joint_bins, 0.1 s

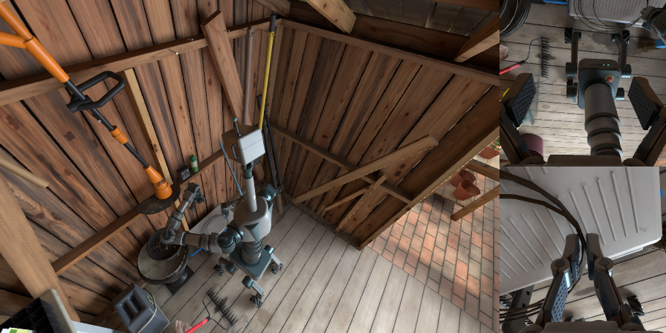R joints 38 20 -67 60 35 -62 68, 428 -176 338, 0 -8 -100, -40 -91 7, 7. L joints 96 34 -67 115 -86 110 -99, 439 108 903, -1 0 -100, 0 -100 0, 96. Torso joints 206. Base. Camera -278 591 2241, 36 -57 -74, -81 -58 6

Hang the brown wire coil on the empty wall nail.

135 128 121 134 125 116 126 0 128 128 128 128 128 128 128 255 128 128 128 128
